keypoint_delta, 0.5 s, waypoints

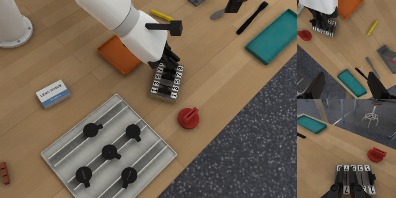R 100 584 401, 74 65 -18, -24 0 -97, 11. L 226 449 506, -3 100 -3, -8 3 100, 89. Camera 668, 7 90 43, 100 -7 0

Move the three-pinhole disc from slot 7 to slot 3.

R500516500499498489504498511
